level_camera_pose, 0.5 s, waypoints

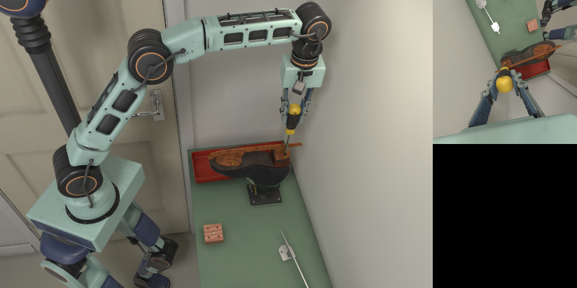R 210 696 695, 2 100 0, -100 2 0, 32. Base. Camera 1891, 0 76 65, 100 0 0
R552674424502600500400502500032 B500500500

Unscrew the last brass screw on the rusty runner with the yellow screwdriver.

R553675424502600499404502473000
